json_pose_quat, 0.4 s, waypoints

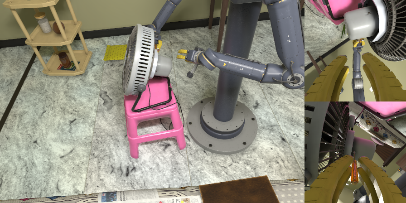R 472 -162 662, -1 100 -2, -90 -1 -43, 10. L 311 79 785, 44 -77 -47, 82 13 55, 35. Camera 424 1111 1589, 6 -67 -74, -100 2 -10
{"right": {"position": [0.472, -0.162, 0.662], "rotation": [0.591, -0.605, 0.379, 0.376], "gripper": 0.010}, "left": {"position": [0.311, 0.079, 0.785], "rotation": [0.507, 0.652, 0.555, -0.098], "gripper": 0.035}}

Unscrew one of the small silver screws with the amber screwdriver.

{"right": {"position": [0.480, -0.160, 0.673], "rotation": [0.695, -0.713, 0.064, 0.062], "gripper": 0.000}, "left": {"gripper": 0.034}}
